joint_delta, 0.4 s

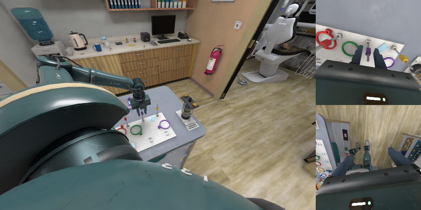R joints 133 56 -105 118 -59 98 -119, 351 -224 409, 0 0 -100, 0 -100 0, 110. L joints 75 90 -103 110 -99 64 92, 323 457 88, 0 -1 -100, 94 -33 0, 33. Torso joints 483. Base. Head 46 44. Camera 86 60 595, 50 52 -69, 72 -69 0

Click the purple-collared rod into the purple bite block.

L496497497498497494502500 B500500500
